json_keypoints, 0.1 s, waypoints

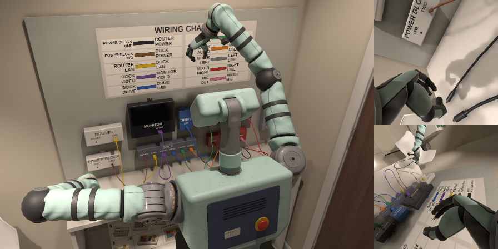R 524 -80 621, 45 -30 -84, 28 94 -19, 31, tips 13 17 105, 17 61 105, 4 61 105. L 459 479 42, -4 31 -95, -99 -12 0, 8, tips 15 -24 90, 15 -54 91, 5 -36 62. Base. Camera -511 346 921, 82 -30 -48, -34 -94 1
{"right": {"points": [470.3, -44.5, 721.5, 517.5, -104.1, 625.2, 531.5, -56.3, 615.8], "thumb": [12.8, 17.4, 104.7], "index": [17.4, 60.8, 105.4], "middle": [3.6, 60.7, 105.0]}, "left": {"points": [463.8, 440.9, 156.1, 444.9, 476.8, 42.3, 473.0, 480.2, 42.2], "thumb": [14.7, -24.4, 90.2], "index": [15.0, -54.3, 91.2], "middle": [5.4, -36.2, 62.2]}, "base": [0.0, 0.0, 0.000]}

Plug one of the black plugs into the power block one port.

{"right": {"points": [470.9, -45.2, 721.7, 518.0, -104.4, 625.1, 531.7, -55.8, 615.6], "thumb": [13.0, 16.8, 104.0], "index": [17.5, 61.2, 105.8]}, "left": {"points": [463.4, 440.7, 141.0, 444.8, 476.9, 27.2, 473.1, 480.1, 27.2], "thumb": [14.7, -24.2, 90.3], "index": [15.0, -54.4, 91.3], "middle": [5.4, -36.2, 62.7]}, "base": [0.0, 0.2, 0.000]}
